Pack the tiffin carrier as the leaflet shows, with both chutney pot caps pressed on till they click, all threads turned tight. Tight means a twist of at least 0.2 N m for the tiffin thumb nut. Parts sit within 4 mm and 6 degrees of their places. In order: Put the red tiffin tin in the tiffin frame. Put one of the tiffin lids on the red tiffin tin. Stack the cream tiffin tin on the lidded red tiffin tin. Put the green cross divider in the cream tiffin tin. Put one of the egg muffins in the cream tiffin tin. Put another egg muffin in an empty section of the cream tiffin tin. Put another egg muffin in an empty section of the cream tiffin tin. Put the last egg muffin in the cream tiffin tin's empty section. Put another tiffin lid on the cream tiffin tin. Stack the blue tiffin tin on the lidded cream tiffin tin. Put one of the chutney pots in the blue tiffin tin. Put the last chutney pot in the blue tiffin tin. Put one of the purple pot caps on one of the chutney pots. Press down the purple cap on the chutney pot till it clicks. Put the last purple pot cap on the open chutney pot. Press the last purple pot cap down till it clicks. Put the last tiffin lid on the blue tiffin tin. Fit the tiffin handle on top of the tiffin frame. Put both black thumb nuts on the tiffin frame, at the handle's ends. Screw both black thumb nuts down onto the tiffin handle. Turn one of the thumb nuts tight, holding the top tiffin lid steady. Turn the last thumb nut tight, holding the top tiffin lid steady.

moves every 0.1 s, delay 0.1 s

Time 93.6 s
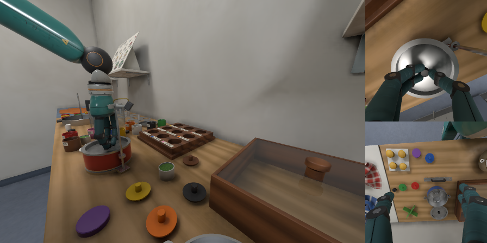C514 R587486205500600500430500572126t500425646i512574647m488574647e596446134 L444540339499600500517500401008t500513645i512489646m488487647e391444306 E546514

Lt500502500i500498500m500498500
Lt500504500i500496500m500497500
Lt500505500i500495500m500496500
Lt500506500i500493500m500495500
Lt500506501i500493501m500494500
Lt500505501i500493501
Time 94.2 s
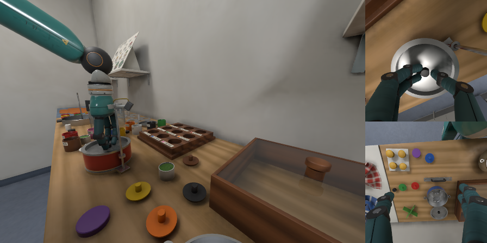C514 R587486205500600500430500572126t500425646i512574647m488574647e596446134 L444540339499600500517500401018t500518645i512484646m488483646e391444305 E546514

Lt500504501i500494501m500496500
Lt500504501m500500501
Lt500502501i500497501m500501500
Lt500497499i500502500m500503499
L500502500t500492498i500506499m500505498
Lt500491497i500507498m500506498
